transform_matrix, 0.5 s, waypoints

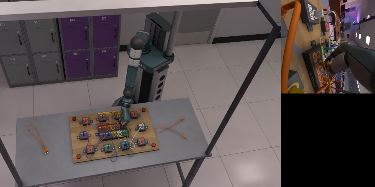R 545 363 65, 61 -11 -78, 24 97 5, 0, tips 12 36 124, 17 56 125, 6 45 63. Base. Camera 1314 1243 1846, -46 -44 -77, -76 64 10
matrix: -0.757 0.235 0.610 0.545 0.212 0.971 -0.111 0.363 -0.618 0.046 -0.785 0.065; gripper: 0.000; thumb: 0.012 0.036 0.124; index: 0.017 0.056 0.125; middle: 0.006 0.045 0.063
base: 0.000 0.000 0.000

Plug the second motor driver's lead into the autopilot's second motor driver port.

matrix: -0.761 0.238 0.604 0.546 0.210 0.971 -0.118 0.360 -0.614 0.036 -0.788 0.058; thumb: 0.017 0.055 0.116; index: 0.020 0.036 0.116
